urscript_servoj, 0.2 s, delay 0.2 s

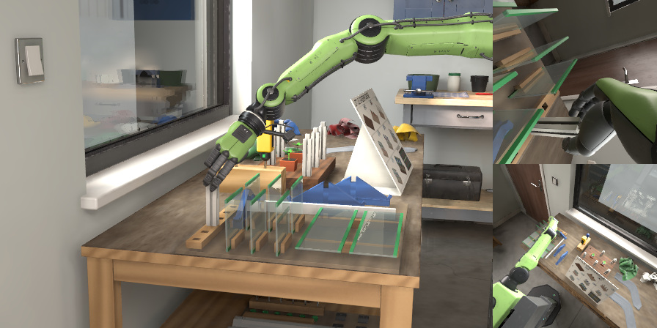R joints -53 95 47 11 78, 333 -831 125, -6 -57 -82, 99 -10 0, 34, tips 15 22 125, 24 71 126, 6 71 125, -10 40 66. Torso joints 696. Base. Camera 1767 -528 451, -97 -16 -19, -16 99 0
servoj([-0.9279, 1.6595, 0.8279, 0.1920, 1.3619])
rq_move(164)
set_thumb([0.015, 0.022, 0.125])
set_index([0.024, 0.071, 0.126])
set_middle([0.006, 0.071, 0.125])
set_ring([-0.010, 0.040, 0.066])
set_torso([0.696])
set_base([0.000, 0.000, 0.0000])

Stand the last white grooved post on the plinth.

servoj([-0.9326, 1.6685, 0.8047, 0.2222, 1.3727])
rq_move(163)
set_thumb([0.015, 0.021, 0.125])
set_index([0.024, 0.072, 0.126])
set_torso([0.676])
